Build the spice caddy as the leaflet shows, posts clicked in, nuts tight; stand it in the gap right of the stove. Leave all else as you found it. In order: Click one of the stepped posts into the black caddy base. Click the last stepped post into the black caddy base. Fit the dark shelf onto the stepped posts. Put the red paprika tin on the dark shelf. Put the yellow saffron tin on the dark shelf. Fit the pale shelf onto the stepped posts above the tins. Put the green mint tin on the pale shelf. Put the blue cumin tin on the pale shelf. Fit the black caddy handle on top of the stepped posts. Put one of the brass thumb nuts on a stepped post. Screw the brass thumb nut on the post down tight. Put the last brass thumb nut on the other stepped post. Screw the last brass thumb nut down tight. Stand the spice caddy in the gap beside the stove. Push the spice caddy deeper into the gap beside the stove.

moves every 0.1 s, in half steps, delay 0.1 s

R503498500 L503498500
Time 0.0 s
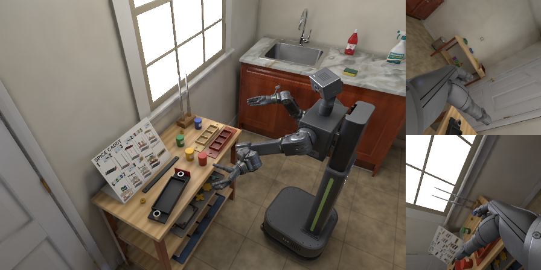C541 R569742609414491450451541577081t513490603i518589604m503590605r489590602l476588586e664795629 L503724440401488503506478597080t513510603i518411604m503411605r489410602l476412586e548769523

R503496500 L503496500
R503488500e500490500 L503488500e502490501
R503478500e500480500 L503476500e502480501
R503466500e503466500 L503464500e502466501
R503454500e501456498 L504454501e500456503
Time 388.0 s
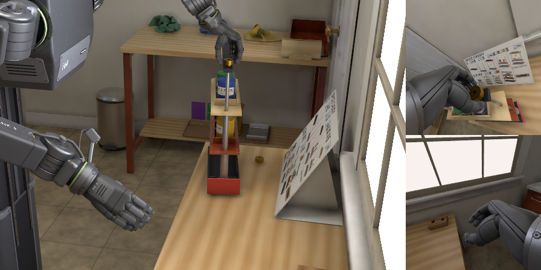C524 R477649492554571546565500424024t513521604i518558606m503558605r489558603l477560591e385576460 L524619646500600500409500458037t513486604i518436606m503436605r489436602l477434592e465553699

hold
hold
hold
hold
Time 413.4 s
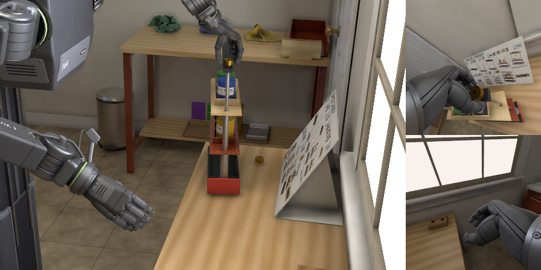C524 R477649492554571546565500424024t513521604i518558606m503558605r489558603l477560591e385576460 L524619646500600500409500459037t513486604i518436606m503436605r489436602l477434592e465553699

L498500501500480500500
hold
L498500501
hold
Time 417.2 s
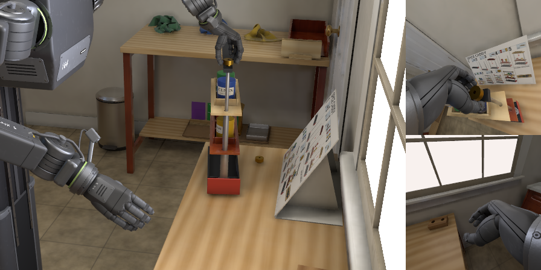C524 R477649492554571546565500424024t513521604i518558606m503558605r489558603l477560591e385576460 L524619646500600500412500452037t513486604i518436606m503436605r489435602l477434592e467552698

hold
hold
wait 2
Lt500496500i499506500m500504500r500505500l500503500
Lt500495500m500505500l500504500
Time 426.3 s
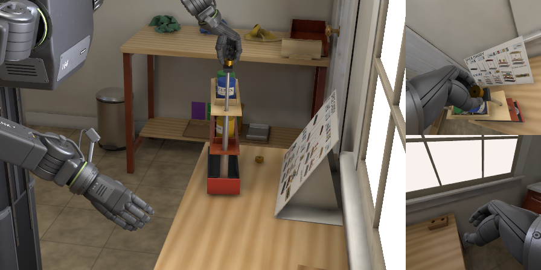C524 R477649492554571546565500424024t513521604i518558606m503558605r489558603l477560591e385576460 L524619646500600500409500459022t513478604i517442606m503444605r490449602l477447591e465553699

Lt501484495
L498498501t501486496i499511497m500502499
Lt500494499i500504499m500501500
Lt501500500i500499500m500499500
Lt500501500i500499500r500499500l500499500
Lt500501500i500498500m500498500r500497500l500497500
Lt500502500i500498500m500497500r500496500l500496500
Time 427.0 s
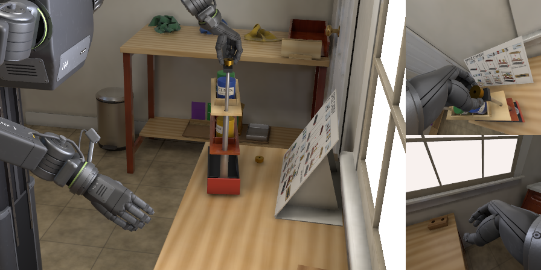C524 R477649492554571546565500424024t513521604i518558606m503558605r489558603l477560591e385576460 L524619646500600500409500459026t513480605i518441606m504442605r490448602l477447591e465553699

Lt500504500i500496500m500495500r500494500l500494500
Lt500505500i500496500m500495500r500489500l500490500
hold
Lt500502500
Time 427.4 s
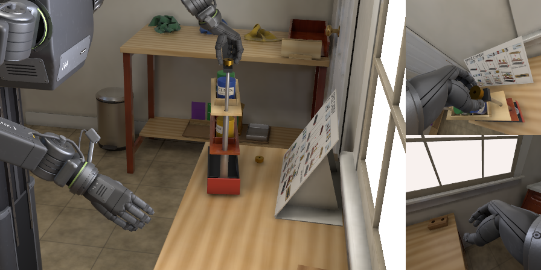C524 R477649491554571546565500424024t513521604i518558606m503558605r489558603l477560591e385576460 L524619646500600500409500459034t513484605i518437606m504438605r490441602l477439591e465553699

hold
L498500501500490500500
L498500501500480500500
L500500500500480500500
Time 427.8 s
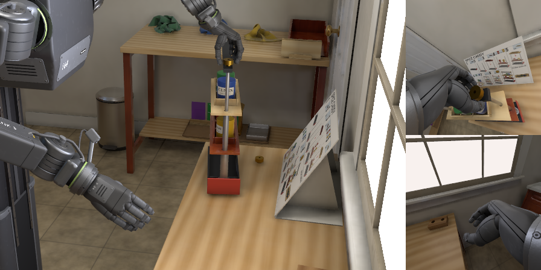C524 R477649492554571546565500424024t513521604i518558606m503558605r489558603l477560591e385576460 L524619646500600500409500458037t512486605i518436606m503436605r490435602l477434591e465553699

L500498500
hold
hold
hold
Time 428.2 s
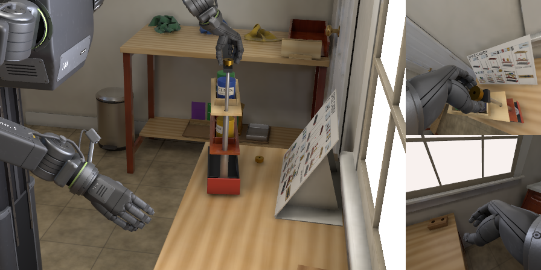C524 R477649491554571546565500424024t513521604i518558606m503558605r489558603l477560591e385576460 L524619646500600500413500450037t512486605i518436606m503436605r490435602l477434591e468552697

hold
Lt500497500i500503500m500501501r500502500l500503500
Lt500494500i500506500m500504501r500505500l500506500
Lt500494500i500506500m500505500r500505500l500506500
Lt500495500i500506500m500506500r500506500l500505500
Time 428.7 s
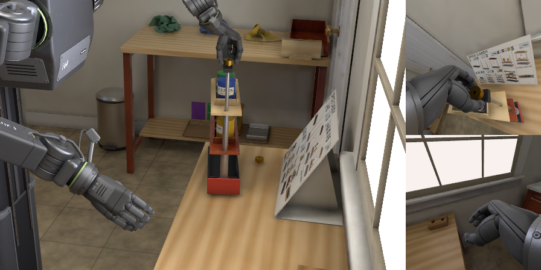C524 R477649491554571546565500424024t513521604i518558606m503558605r489558603l477560591e385576460 L524619646500600500413500450030t512482605i518440606m504438606r490438602l477439591e468552697

Lt500499500i500502500m500501500r500507500l500505500
Lt501491498i499505498m500501499
Lt502482495i499509497m500503498
Lt502476492i499512496m500505498
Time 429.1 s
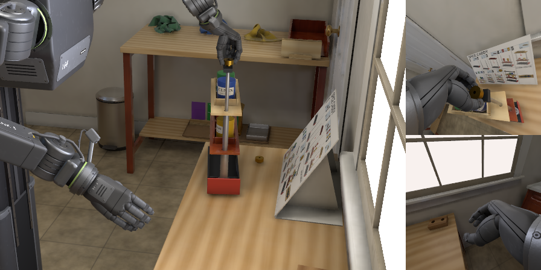C524 R477649491554571546565500424024t513521604i518558606m503558605r489558603l477560591e385576460 L524619646500600500413500451024t512479604i518442605m504442605r490446602l477444591e468552697

hold
L498498501500508500500i500514496m500505499r500502500l500502500
L499498503500518500500t503478493
L499498503500520500500
L499498503499514498500
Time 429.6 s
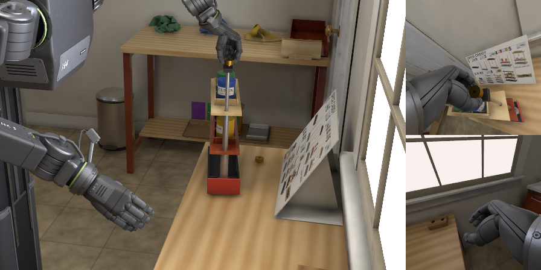C524 R477649491554571546565500424024t513521604i518558606m503558605r489558603l477560591e385576460 L524619646500600500410500455022t512478604i518443605m503443605r490448602l477446591e467553698

L498498501
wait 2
Lt502482495i499511497m500504499
Lt501492498i499505499m500502499
Lt500501500i500499500m500499500
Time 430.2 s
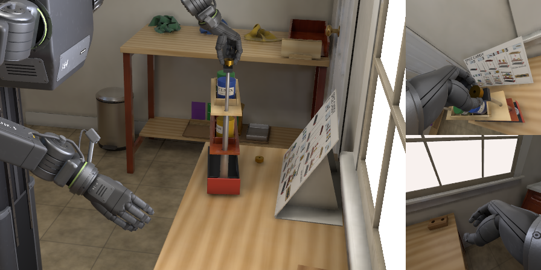C524 R477649492554571546565500424024t513521604i518558606m503558605r489558603l477560591e385576460 L524619646501600500409500459024t512480604i518442605m503443605r490448602l477446591e465554700

Lt500501500r500499500l500499500
Lt500501500i501498500m500498500r500497500l500497500
Lt500501500i500498500m500497500r500496500l500496500
Lt500504500i500495500m500495500r500494500l500494500
Lt500506500m500495500r500490500l500491500
Lt500504500i499497500l500492500
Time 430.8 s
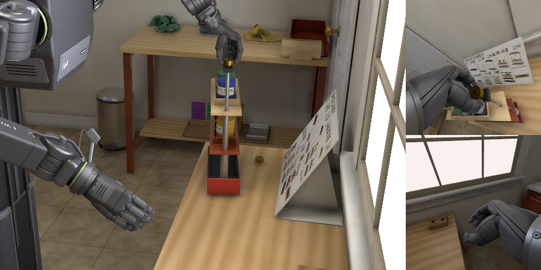C524 R477649492554571546565500424024t513521604i518558606m503558605r489558603l477560591e385576460 L524619646501600500409500459030t512482605i519439605m503440605r490444602l477442591e465554700

hold
hold
L498500501500490500500
L497500502500480500500t501499500
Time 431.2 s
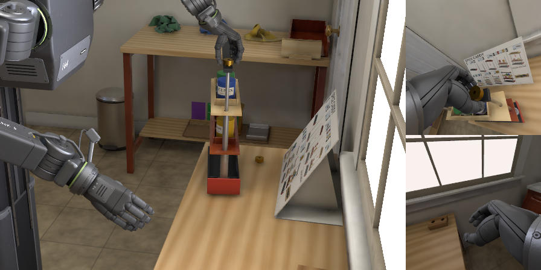C524 R477649492554571546565500424024t513521604i518558606m503558605r489558603l477560591e385576460 L524619646501600500409500459037t512486605i518436605m503436605r490436602l477434591e465554700

L497500502500480500500e517482482
hold
L498498501500494500500
hold
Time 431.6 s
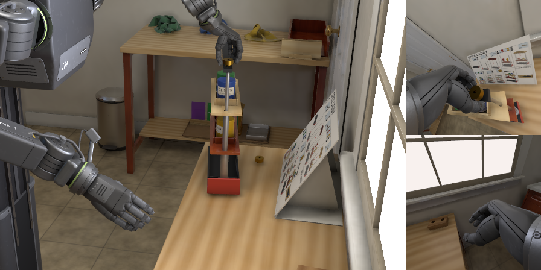C524 R477649491554571546565500424024t513521604i518558606m503558605r489558603l477560591e385576460 L524619646501600500413500451036t513485604i518436605m503436605r490435602l477434591e467552698

hold
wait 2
Lt500498500i500502500m500501501r500502500l500503500
Lt500495500i500505500m500504501r500506500l500506500
Li500505500l500506500
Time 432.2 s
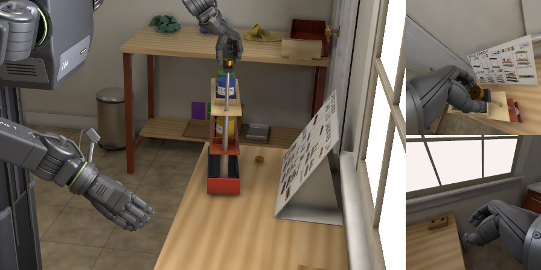C524 R477649491554571546565500424024t513521604i518558606m503558605r489558603l477560591e385576460 L524619646500600500413500450035t513484605i518437605m503437605r490436602l477436591e467551697

Lt500495500i500505500m500506500r500506500l500506500
Lt500499500i500505500m500505500
Lt500493498i500503499m500502499r500504500l500503500
Lt501485496i500507498m500502498
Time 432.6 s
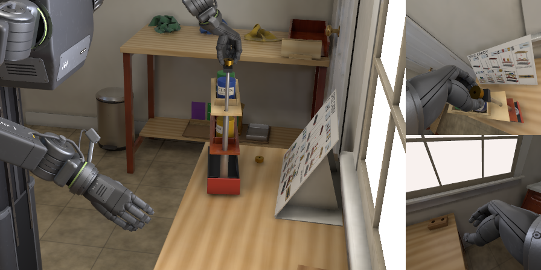C524 R477649491554571546565500424024t513521604i518558606m503558605r489558603l477560591e385576460 L524619646500600500413500450024t513479604i518442605m503443604r490445602l477443591e467551697

Lt502479494i500510497m500503498
hold
L498498501500510500500t502479493i499512497m501504499
L498500501500520500500t501478492i499514496m501506498r500501500l500501500
L499500503500520500500t501478493r500503500l500503500
Li499515496
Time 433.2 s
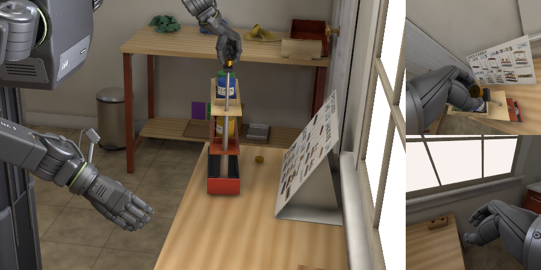C524 R477649491554571546565500424024t513521604i518558606m503558605r489558603l477560591e385576460 L524619646500600500411500454022t513478604i518442605m503443605r490446602l477444591e467552698

hold
L498500501500502500500
hold
Lt502479493i499513496m500505499
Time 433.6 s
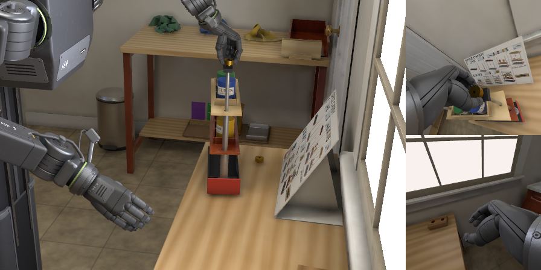C524 R477649491554571546565500424024t513521604i518558606m503558605r489558603l477560591e385576460 L524619646500600500409500459022t513478604i518442605m503444604r490448602l477446591e465553699

Lt501487497i500508498m500503499
Lt500498500i500501500m500501500
Lt500501500i500499500m500499500r500499500l500499500
Lt500501500i500499500m500498500r500498500l500498500
Lt500501500i500498500m500497500r500497500l500497500
Lt500502500i500497500m500497500r500497500l500497500
Lt500506500i500495500m500495500r500491500l500491500
Lr500490500l500491500
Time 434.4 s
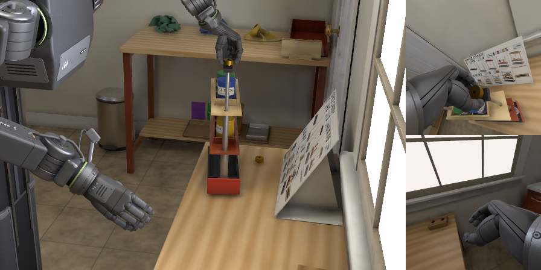C524 R477649491554571546565500424024t513521604i518558606m503558605r489558603l477560591e385576460 L524619646500600500409500459030t513482605i518439606m503440605r490445602l477443591e465553699

L498498501t500503500i500498500l500493500
hold
L498498501500496500500
L498498501500486500500m500499501l500499500
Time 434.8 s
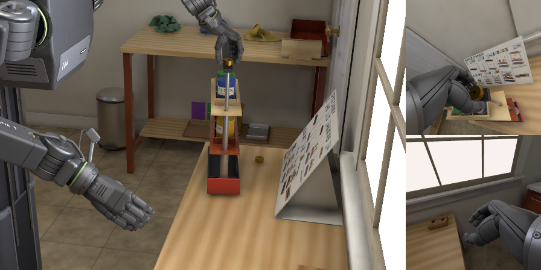C524 R477649492554571546565500424024t513521604i518558606m503558605r489558603l477560591e385576460 L524619646500600500409500459037t513486605i518436606m503437605r490436602l477435592e465553699

L498500501500478500500
hold
hold
hold
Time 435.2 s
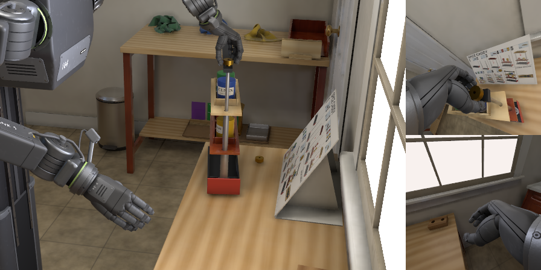C524 R477649491554571546565500424024t513521604i518558606m503558605r489558603l477560591e385576460 L524619646500600500413500451037t513486605i518436606m503436606r490436602l477434592e467552698

hold
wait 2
Lt500495500i499505500m500505500r500505500l500505500
Li499506500m500506500
Lt500495500i500506500m500506500r500506500l500505500
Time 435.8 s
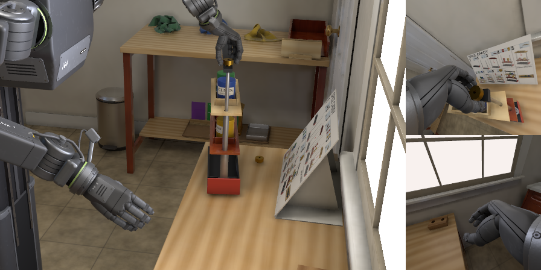C524 R477649492554571546565500424024t513521604i518558606m503558605r489558603l477560591e385576460 L524619646500600500413500450035t513485605i518437606m503437606r490437602l477435592e468552697

Lt500495500i500505500m500505500r500505500l500505500
Li500502500
Lt500495499i500504499m500502499r500506500l500506500
Lt501489497i500508498m500502498
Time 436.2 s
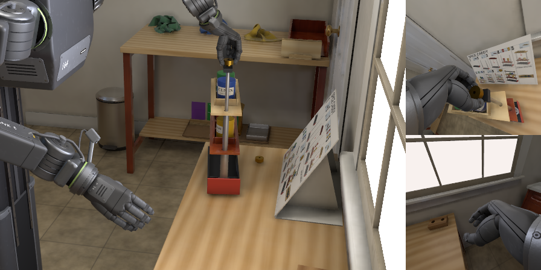C524 R477649491554571546565500424024t513521604i518558606m503558605r489558603l477560591e385576460 L524619646500600500413500450025t513481605i518442606m503444606r490444602l477442592e468552697

Lt501484495i500510497m500504498
L498498501500504500500t501484495
L498498501500514500500t501483495i499512497m501505499r500502500l500503500
L498496501499520498500t501483495
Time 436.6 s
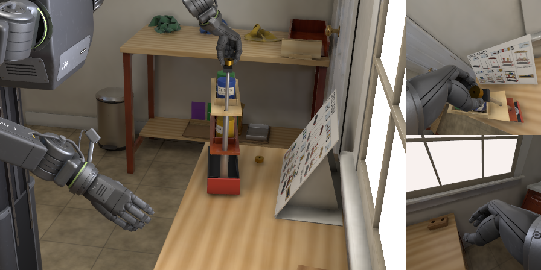C524 R477649491554571546565500424024t513521604i518558606m503558605r489558603l477560591e385576460 L524620646500600500413500451023t513479604i518442605m503444605r490448602l477446592e468552697

L498496501499518498500
hold
Lt501484496i499511497
Lt500486497i499510498m500503499
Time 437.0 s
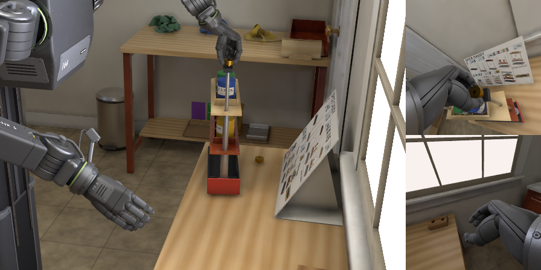C524 R477649492554571546565500424024t513521604i518558606m503558605r489558603l477560591e385576460 L524619646501600500409500459022t514479604i518443606m504445605r490450602l477448592e465554699

Lt500488497i500509498
Lt500491498i500507498m500502499
Lt500493498i500506498
Lt499495499i499505499m500501500
Lt499493499
L497496502t500490498i500507499m500502500
Li500507498
Lt500491498
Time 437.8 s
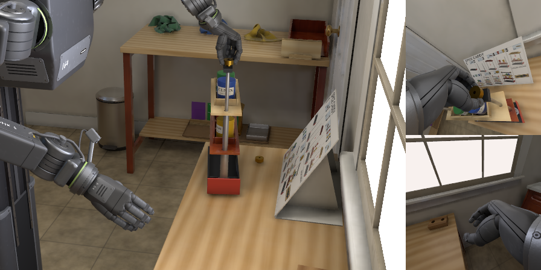C524 R477649492554571546565500424024t513521604i518558606m503558605r489558603l477560591e385576460 L524619646501600500409500459024t513480605i518442606m503444606r490450602l477449592e465554700

Lt500494498i499505498m500501499
Lt499494499
Lt499495499i500504499
Lt500498500i500502500
Lt501500500i501500500m500500501
Lt500501500i500499500m500499500r500499500l500499500
Lt500501500i500498500m500498500r500497500l500497500
Lt500502500i500498500m500497500r500496500l500496500
Lt500504500i500496500m500495500r500494500l500494500
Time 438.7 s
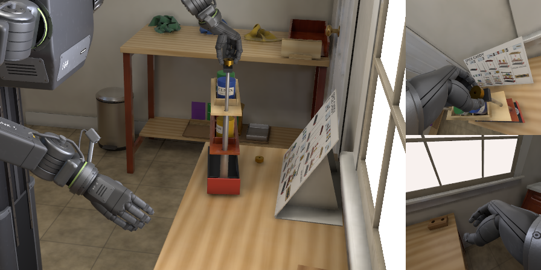C524 R477649492554571546565500424024t513521604i518558606m503558605r489558603l477560591e385576460 L524619646501600500409500459027t514482605i518441606m503443605r490449602l477447592e465554700

Lt499504500i500495500m500493500r500489500l500489500
Lr500490500l500490500
Li500499500
hold
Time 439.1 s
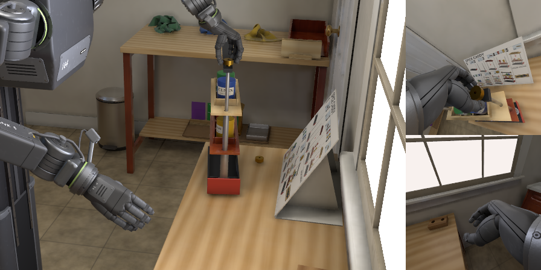C524 R477649492554571546565500424024t513521604i518558606m503558605r489558603l477560591e385576460 L524619646501600500409500459037t513486605i518436606m503436606r490438603l477437592e465554700

hold
hold
L497500499500490500500
L497500499500480500500
L497498499500480500500
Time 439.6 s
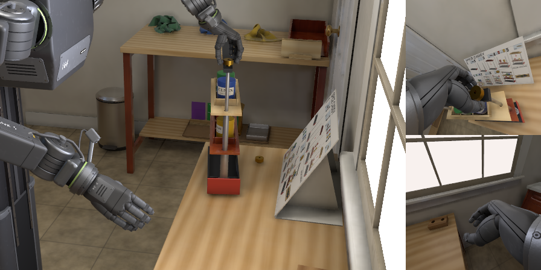C524 R477649492554571546565500424024t513521604i518558606m503558605r489558603l477560591e385576460 L524619646501600500410500457037t513486605i518436606m503435606r490436602l477434592e465554700

L498498501
L498498501500494500500
hold
hold
